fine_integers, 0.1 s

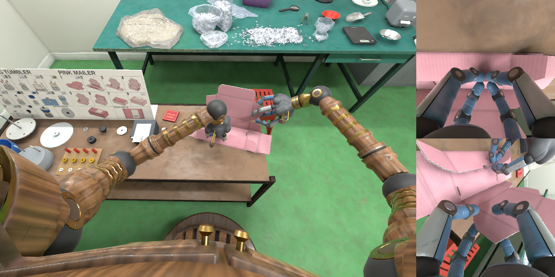R 722 -159 127, 10 73 -67, 87 27 42, 43, tips 0 -31 179, 31 0 179, 0 31 179, -32 0 179. L 638 32 46, 27 -3 -96, -59 78 -19, 14, tips 0 16 177, 15 0 176, -1 -18 179, -18 -1 179. Base. Camera 103 8 856, 51 7 -85, 14 -99 0
72164,-15927,12689,-13644,-22189,-10552,4320,0,-3139,17875,3148,-23,17895,41,3140,17851,-3151,-2,17895,63767,3175,4626,-9471,27265,-1754,1436,0,1591,17669,1523,12,17595,-66,-1806,17874,-1765,-62,17858,0,0,0

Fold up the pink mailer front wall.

75249,-17917,11557,-16048,-20201,-10143,4216,0,-3128,17883,3180,47,17903,64,3025,17810,-3127,-7,17891,63749,3225,4234,-9476,27269,-1751,1711,0,1830,17815,1893,-29,17882,-47,-1796,17880,-1712,-27,17847,10,-3,1
